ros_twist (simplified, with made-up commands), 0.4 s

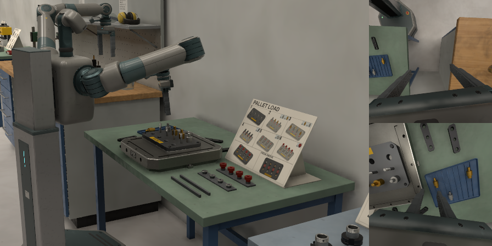R 502 -172 157, 9 -6 -99, 51 86 0, 42. L 540 469 393, 0 0 -100, 0 100 0, 128. Base. Camera -980 -2135 703, 61 75 -24, 78 -63 0

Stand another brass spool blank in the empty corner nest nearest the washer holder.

right_twist: {linear: {x: 0.017, y: 0.040, z: -0.099}, angular: {x: -0.15, y: -0.40, z: 0.56}}
right_gripper: {position: 0.042}
left_twist: {linear: {x: 0.000, y: 0.000, z: 0.000}, angular: {x: 0.00, y: 0.00, z: 0.00}}
left_gripper: {position: 0.128}
cmd_vel: {linear: {x: 0.000, y: 0.000}, angular: {z: 0.000}}
